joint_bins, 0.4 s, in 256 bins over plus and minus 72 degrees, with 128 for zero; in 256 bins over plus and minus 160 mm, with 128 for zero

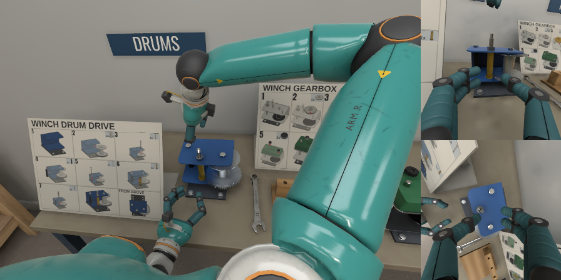R joints 123 72 -99 117 -90 64 -86, 501 -169 244, 39 6 -92, 86 -39 34, 34, tips 0 -26 145, 12 25 146, -12 25 147. L joints 14 0 -58 106 -72 -43 155, 398 -131 93, 93 -36 0, -36 -93 1, 35, tips 0 27 145, 12 -26 146, -12 -26 146. Torso joints 464. Base. Camera -11 -182 648, 75 -4 -66, -10 -99 -6

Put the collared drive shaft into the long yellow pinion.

done
